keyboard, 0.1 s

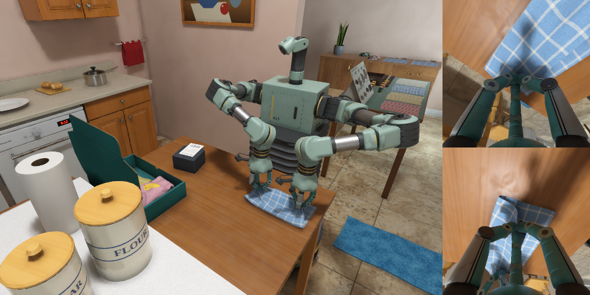R 140 653 824, 0 100 0, 79 0 62, 1, tips 0 -8 146, 6 6 146, -9 5 146. L 279 655 718, 0 100 0, -58 0 82, 0, tips 0 9 145, 5 2 146, -7 -6 146. Base. Camera 710, -1 50 87, 100 1 0

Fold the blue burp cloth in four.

R> d4 f3 w4 z36 L> d3 f3 w4 z39
